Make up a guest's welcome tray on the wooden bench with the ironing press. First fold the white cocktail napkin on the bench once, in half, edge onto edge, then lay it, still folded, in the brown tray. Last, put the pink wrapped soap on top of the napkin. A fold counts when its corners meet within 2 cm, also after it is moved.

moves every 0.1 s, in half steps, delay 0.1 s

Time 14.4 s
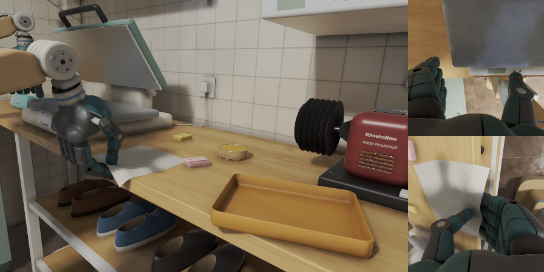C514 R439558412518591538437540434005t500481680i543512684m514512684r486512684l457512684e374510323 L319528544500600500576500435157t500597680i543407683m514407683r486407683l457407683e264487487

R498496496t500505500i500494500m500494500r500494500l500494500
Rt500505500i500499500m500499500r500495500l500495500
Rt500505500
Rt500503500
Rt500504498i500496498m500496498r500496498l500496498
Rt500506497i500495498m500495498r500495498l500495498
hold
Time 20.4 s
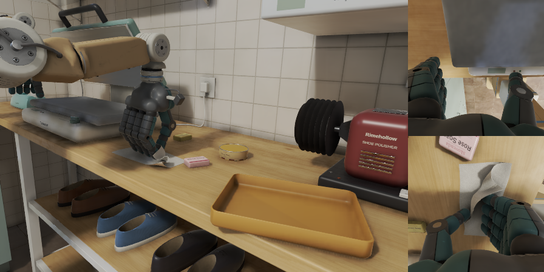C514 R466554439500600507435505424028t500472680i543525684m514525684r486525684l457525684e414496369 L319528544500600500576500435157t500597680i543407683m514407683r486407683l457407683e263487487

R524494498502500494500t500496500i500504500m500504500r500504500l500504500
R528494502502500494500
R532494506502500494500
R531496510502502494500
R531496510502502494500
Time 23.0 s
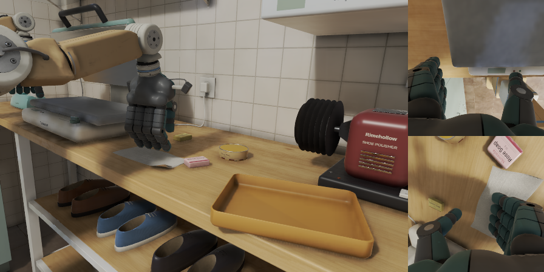C514 R469547445512595529465531412069t500451680i543546684m514546684r486546684l457546684e411500360 L319528544500600500576500435157t500597680i543407683m514407683r486407683l457407683e263487487

R486512497506490498500
R492522497502494500500
R496526496
R494522494
R489512487502502500500
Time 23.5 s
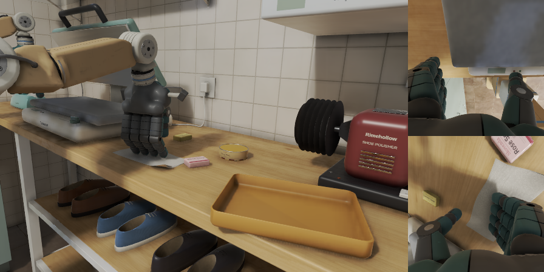C514 R467552445511594532470534411069t500451680i543546684m514546684r486546684l457546684e409502359 L320528544500600500576500435157t500597680i543407683m514407683r486407683l457407683e263487487

R480508478
R474506470502502500500
R473506464502502500500i500502500l500502500
R477506462502502500500l500503500
R485506459502502500500i500503500
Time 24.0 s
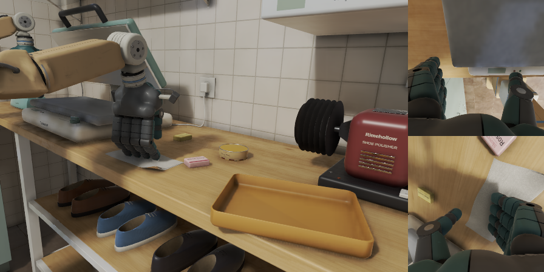C514 R462552440512594533469535412068t500451680i543544683m514544683r486544683l457544683e404505353 L319528544500600500576500435157t500597680i543407683m514407683r486407683l457407683e263487487

R494506453502502500500m500502500r500502500
R500506448502502500500i500504500l500504500
R504506446
R504506446500502500500i500505500l500505500
R504506448l500505500
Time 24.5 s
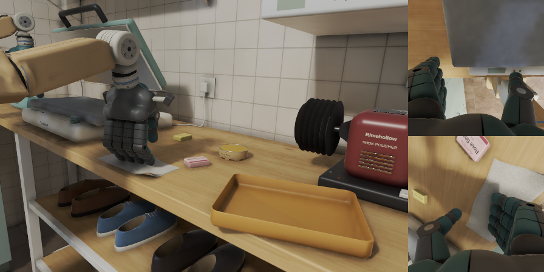C514 R461552427513593534468536413068t500451680i543544683m514544683r486544683l457544683e403506339 L319528544500600500576500435157t500597680i543407683m514407683r486407683l457407683e264487487

R504506450502502500500i500506501
R504506452l500506501
R504506454
R503506462500502500500i500506501
R502506472l500506501
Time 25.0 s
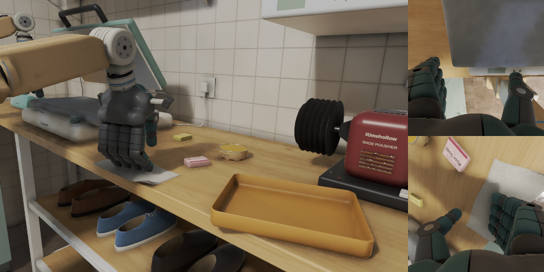C514 R462552417513593534467537413068t500451680i543545683m514545683r486545683l457545683e404504328 L319528544500600500576500435157t500597680i543407683m514407683r486407683l457407683e264487487

Ri500506501
R501506490l500507501
Ri500507501
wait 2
R501504492
R501500492
R499490492
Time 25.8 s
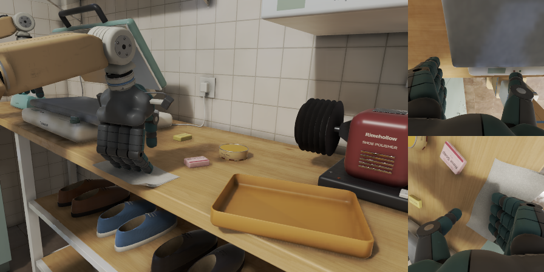C514 R462552416513593534466537413069t500451680i543546684m514546684r486546684l457546684e404503327 L319528544500600500576500435157t500597680i543407683m514407683r486407683l457407683e264487487

R498480494i500506500
R497472492502504498500i500502500l500501500
R493468485504508498500i500499500l500499500
R482478473504514498500i500498500l500498500
R473488460504522498500
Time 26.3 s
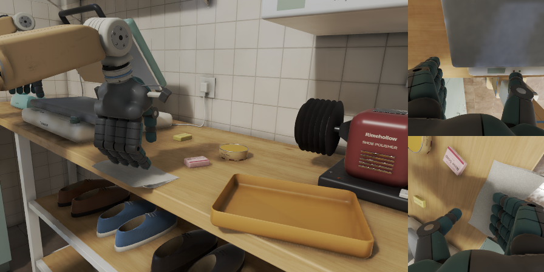C514 R462547414515593535464538415071t500451680i543548684m514548684r486548684l457548684e405502323 L320528544500600500576500435157t500597680i543407683m514407683r486407683l457407683e263487487

R466498447504528496500
R464504445506530496500l500499500
R468512451508528497500
R475518460508522495500
R484530475509514493500
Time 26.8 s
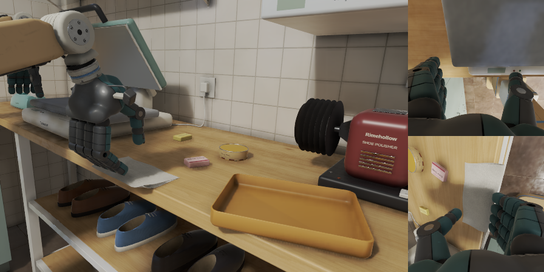C514 R453548401527590535445544429070t500451680i543547684m514547684r486547684l457547684e388503308 L319528544500600500576500435157t500597680i543407683m514407683r486407683l457407683e264487487

R491542485511506491500
R495546492511502491500
R494542494511500491500
R496530496509500493500
R498520496504500494500
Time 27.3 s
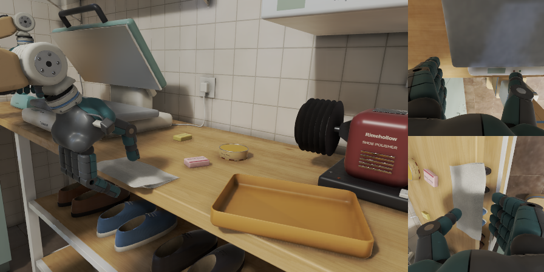C514 R451559398536584542445555437070t500451680i543547684m514547684r486547684l457547684e374504305 L320528544500600500576500435157t500597680i543407683m514407683r486407683l457407683e264487487

hold
R500502498
hold
hold
hold
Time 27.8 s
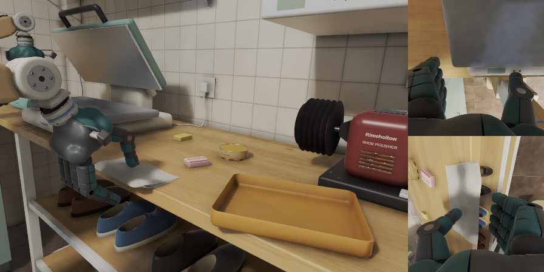C514 R451561398537582543446557437070t500451680i543547684m514547684r486547684l457547684e372505306 L320528544500600500576500435157t500597680i543407683m514407683r486407683l457407683e264487487

hold
R500496500
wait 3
R502498504t500504500i500495500m500495500r500495500l500495500
R507496509500500502500t500503500i500499500m500499500r500499500l500499500
R515494515498500504500t500502500i500498500m500498500r500498500l500498500
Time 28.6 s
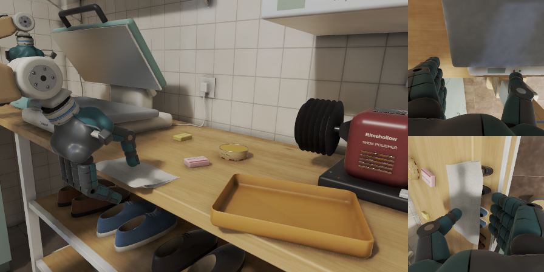C514 R452561399537583543446556437066t500453681i543544684m514544684r486544684l457544684e374505307 L319528544500600500576500435157t500597680i543407683m514407683r486407683l457407683e264487487

R519494520496500504500t500501500
R519494520496500504500t500504500i500497500m500497500r500497500l500497500
R513494513496500504500t500505500i500495500m500495500r500495500l500495500
R506492504t500505500i500495500m500495500r500495500l500495500
R500492500498500502500t500505500i500495500m500495500r500495500l500495500
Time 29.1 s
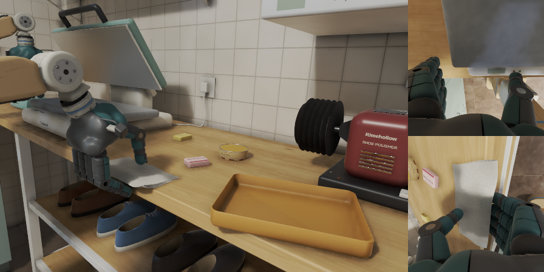C514 R456560404534585540444552435060t500456681i543541684m514541684r486541684l457541684e380506312 L320528544500600500576500435157t500597680i543407683m514407683r486407683l457407683e264487487

R498492496496500504500t500505500i500495500m500495500r500495500l500495500
R498494496496500504500t500505500i500494500m500494500r500494500l500494500
R498494496498500504500t500506500i500494500m500494500r500494500l500494500
R496494496498500502500t500506500i500494500m500494500r500494500l500494500
R496494496498500502500t500506500i500494500m500494500r500494500l500494500
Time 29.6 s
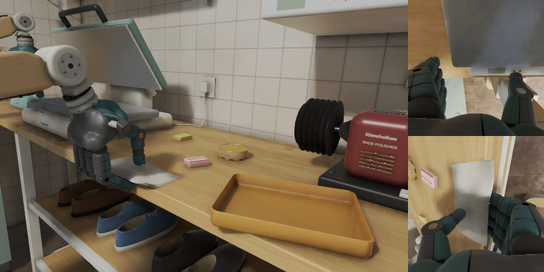C514 R455559403532587537443549434044t500463681i543532684m514532684r486532684l457532684e383506313 L320528544500600500576500435157t500597680i543407683m514407683r486407683l457407683e264487487

R496496496496500504500t500506500i500494500m500494500r500494500l500494500
R498494496t500506500i500495500m500495500r500495500l500495500
R496496494498500504500t500506500i500494500m500494500r500494500l500494500
R496496494498500504500t500506500
R498496496496500502500t500502500i500499500m500499500r500499500l500499500
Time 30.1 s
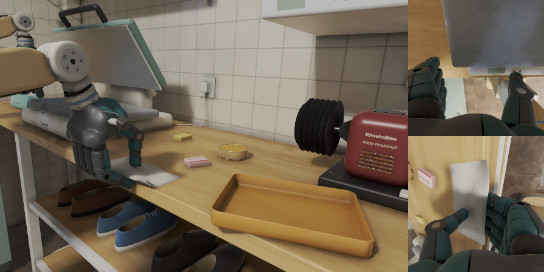C514 R454558402529589534441545433030t500469681i543525684m514525684r486525684l457525684e384506314 L320528544500600500576500435157t500597680i543407683m514407683r486407683l457407683e264487487

R496496496496500502500t500505498i500498499m500498499r500498499l500498499
R496496496498500504500t500505500i500497500m500497500r500497500l500497500
R498496496496500504500t500503500i500499500m500499500r500499500l500499500
R498498496494500506500i500499500m500499500r500499500l500499500
R500498498487500511500t500501500i500499500m500499500r500499500l500499500
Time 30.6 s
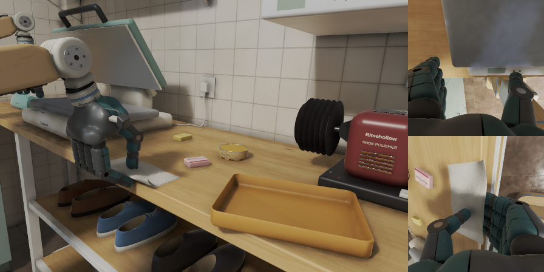C514 R454558401526592530440540431022t500474680i543522683m514522683r486522683l457522683e386506315 L320528544500600500576500435157t500597680i543407683m514407683r486407683l457407683e264487487

R502496500481500517500t500504499i500498500m500498500r500498500l500498500
R504494504476500520500t500505500i500495500m500495500r500495500l500495500
R504494504476500522500i500495500m500495500r500495500l500495500
R506492504478500520500t500504500i500495500m500495500r500495500l500495500
R504494504481500517500t500498500i500495500m500495500r500495500l500495500
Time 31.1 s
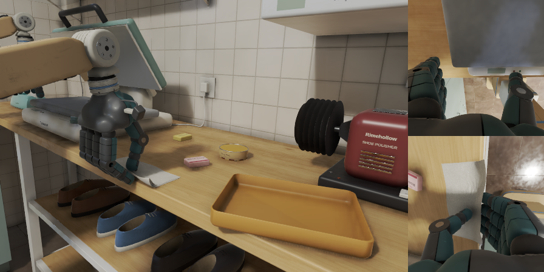C514 R455557402511598513436517425014t500478680i543517683m514517683r486517683l457517683e397506326 L320528544500600500576500435157t500597680i543407683m514407683r486407683l457407683e264487487

R504496504485500513500i500495500m500495500r500495500l500495500
R504498502489500509500i500495500m500495500r500495500l500495500
R502498502494500506500i500495500m500495500r500495500l500495500
R502498502496500504500i500495500m500495500r500495500l500495500
Ri500499500m500498500r500495500l500495500
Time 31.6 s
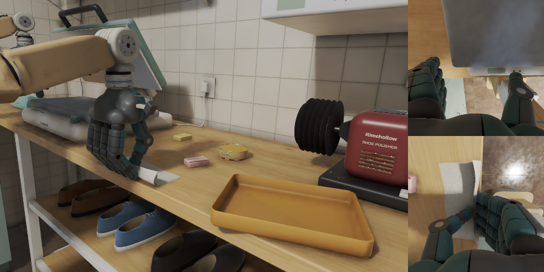C514 R455556403502600502435503424007t500477680i543510684m514510684r486510684l457510684e404505336 L319528544500600500576500435157t500597680i543407683m514407683r486407683l457407683e263487487

Rt500501500i500499499r500499499l500499499
R502500502500500500500t500505499i500497498m500497498r500497498l500497498
Rt500508498i500496498m500496498r500496498l500496498
Rt500508498i500495498m500495498r500495498l500495498
hold
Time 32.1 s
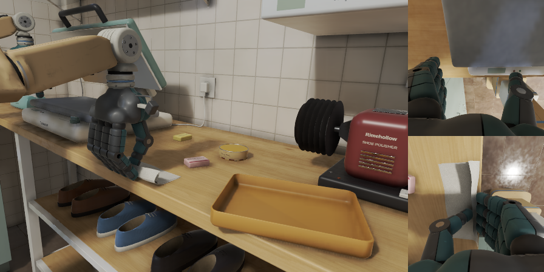C514 R455556403501600501435501424004t500481679i543510684m514510684r486510684l457510684e405505337 L319528544500600500576500435157t500597680i543407683m514407683r486407683l457407683e264487487

R502498502
Ri500495498m500495498r500495498l500495498
Rt500503499
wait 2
R504496504 L498492496502500498500
R506492504 L498484494504500496500
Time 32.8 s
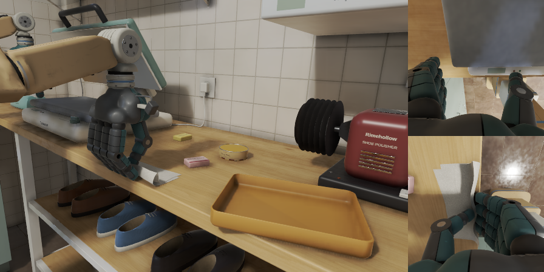C514 R455556403501600501435501424000t500484678i543509683m514509683r486509683l457509683e405505337 L320528544500600500576500435157t500597680i543407683m514407683r486407683l457407683e263487487

R508484507506500496500 L494470494506500494500
R509476511509500493500 L492456493509500493500
R508470507507500492500 L491450489511500491500
R509462507509498493500 L489450485511500489500
R515452507511498493500 L487450483511500489500
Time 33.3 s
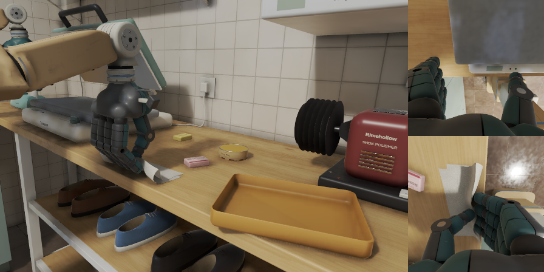C514 R457551406505600505435507424000t500484678i543507682m514507682r486507682l457507682e407503335 L318519542506599509576501435157t500597680i543407683m514407683r486407683l457407683e252483488

R519448508511498493500 L488450479513500489500
R525444510511496491500 L488448475513500489500
R529444508511494491500 L488450473511500489500
R536444501511494493500 L488450475511500489500
R543448491508494495500 L488452475511500489500
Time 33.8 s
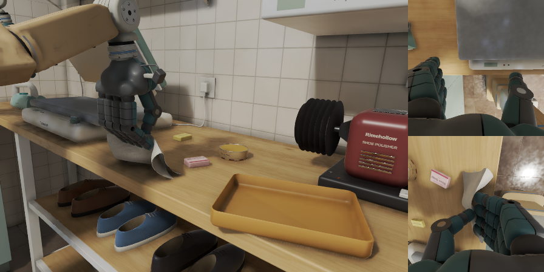C514 R464537408512598515439520423000t500484678i543507682m514507682r486507682l457507682e416497330 L315506537517596520576501435157t500597680i543407683m514407683r486407683l457407683e235472488

R554454480508492495500 L488454475511500489500
R567458469506490494500 L488454475513500489500
R578460458506490496500 L490460479511500489500
R586460451506490498500 L491470483507500492500
R590462447504490498500 L495482490
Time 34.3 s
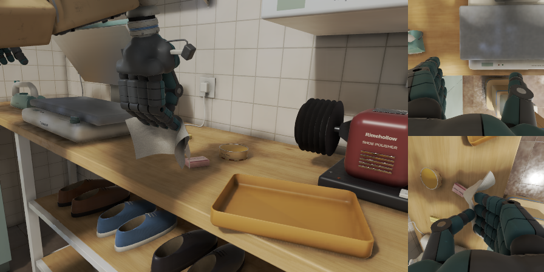C514 R481525401514596522446527420000t500484678i543507682m514507682r486507682l457507682e431479317 L313495531525592531576501435157t500597680i543407683m514407683r486407683l457407683e218450487

R590464447504488496500 L498492496500502498500
R588464451504488496500
R582462452504490496500
R580462450504490496500 L494496500
R584462448504490496500
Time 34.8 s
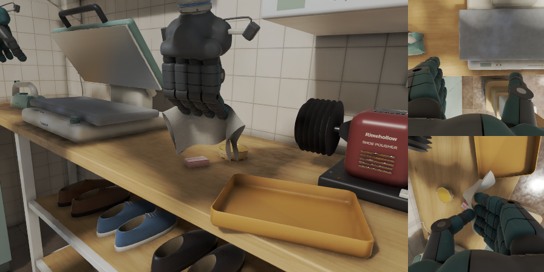C514 R503516390513595527454530416000t500484678i543507682m514507682r486507682l457507682e438465311 L313494530527591531576500434157t500597680i543407683m514407683r486407683l457407683e217448487

R588462447502490496500
R588462449502490494500
R586464451502490494500
R584464452502490496500
R572466457502492496500
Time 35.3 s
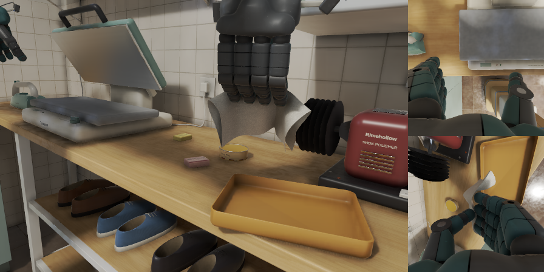C514 R530506374512594533465535413000t500484678i543507682m514507682r486507682l457507682e448452320 L313494530527591531576500434157t500597680i543407683m514407683r486407683l457407683e217448487

R555472468500494496500
R538480477498496496500
R523486486498498498500
R511492493498498498500
R500494498
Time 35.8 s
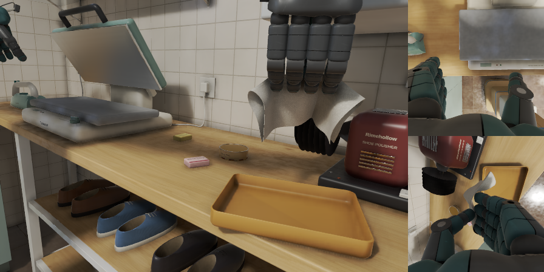C514 R543501367512593536469538413000t500484678i543507682m514507682r486507682l457507682e453445331 L313494530527591531576500434157t500597680i543407683m514407683r486407683l457407683e216447487

hold
hold
hold
hold
R492496501 L492496499
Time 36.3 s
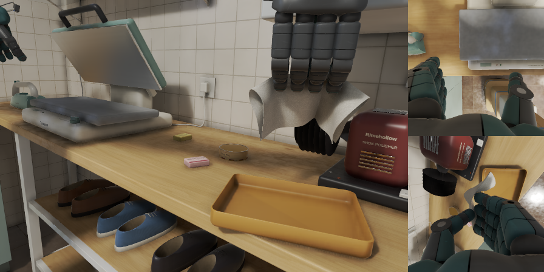C514 R544500367512593535470537412000t500484678i543507682m514507682r486507682l457507682e453444332 L313494530527591531576500434157t500597680i543407683m514407683r486407683l457407683e216447487

R490496501 L490494499
R490494499
R492494499 L492496499
hold
hold
